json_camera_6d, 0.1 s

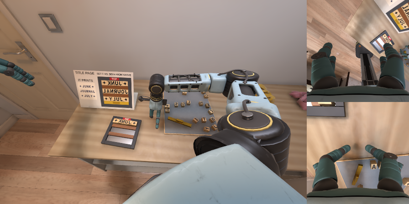R 13 65 645, -1 64 77, 14 -76 63, 32, tips 19 -24 131, 19 24 131, -19 94 114, -19 -94 114. L -438 -41 318, 0 64 77, 81 -45 38, 112, tips 19 66 131, 19 -66 131, -19 -66 131, -19 66 131. Base. Head -36 50. Camera 600, 0 -64 -77
{"right": {"position": [0.013, 0.065, 0.645], "rotation": [-0.990, -0.114, 0.084, 0.141, -0.761, 0.634], "gripper": 0.032, "thumb": [0.019, -0.024, 0.131], "index": [0.019, 0.024, 0.131], "middle": [-0.019, 0.094, 0.114], "ring": [-0.019, -0.094, 0.114]}, "left": {"position": [-0.438, -0.041, 0.318], "rotation": [-0.589, -0.620, 0.519, 0.808, -0.451, 0.378], "gripper": 0.112, "thumb": [0.019, 0.066, 0.131], "index": [0.019, -0.066, 0.131], "middle": [-0.019, -0.066, 0.131], "ring": [-0.019, 0.066, 0.131]}, "base": [0.000, 0.000, 0.000], "head": [-0.629, 0.873]}

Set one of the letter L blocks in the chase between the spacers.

{"right": {"position": [0.076, 0.043, 0.664], "rotation": [-0.992, -0.096, 0.078, 0.124, -0.762, 0.636], "gripper": 0.032, "thumb": [0.019, -0.024, 0.131], "index": [0.019, 0.024, 0.131], "middle": [-0.019, 0.094, 0.113], "ring": [-0.019, -0.094, 0.113]}, "left": {"position": [-0.438, -0.041, 0.318], "rotation": [-0.589, -0.621, 0.518, 0.808, -0.452, 0.378], "gripper": 0.112, "thumb": [0.019, 0.066, 0.131], "index": [0.019, -0.066, 0.131], "middle": [-0.019, -0.066, 0.131], "ring": [-0.019, 0.066, 0.131]}, "base": [0.000, 0.000, 0.001], "head": [-0.629, 0.873]}
